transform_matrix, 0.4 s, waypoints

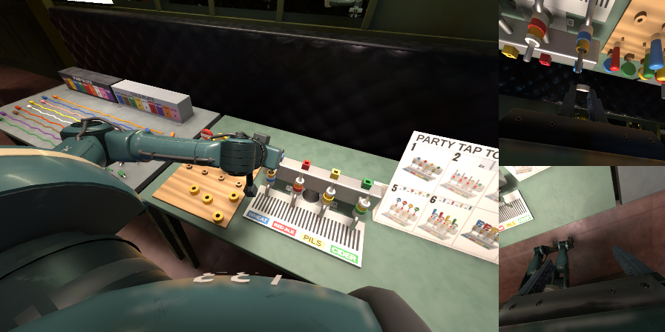R 309 -368 384, 0 0 -100, 0 -100 0, 110. L 489 220 220, 81 8 -57, -10 100 1, 22. Base. Head 32 45. Camera 99 42 586, 60 37 -71, 52 -85 0
right matrix: 1.000 0.001 0.000 0.309 0.001 -1.000 -0.001 -0.368 0.000 0.001 -1.000 0.384; gripper: 0.110
left matrix: -0.571 -0.099 0.815 0.489 -0.052 0.995 0.084 0.220 -0.819 0.005 -0.574 0.220; gripper: 0.022
base: 0.000 0.000 0.000
head: 0.551 0.786

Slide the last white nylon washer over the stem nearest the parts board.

right matrix: 1.000 0.001 0.000 0.309 0.001 -1.000 0.000 -0.368 0.000 0.000 -1.000 0.384
left matrix: -0.572 -0.098 0.814 0.487 -0.053 0.995 0.083 0.204 -0.818 0.004 -0.575 0.212; gripper: 0.000
head: 0.550 0.786
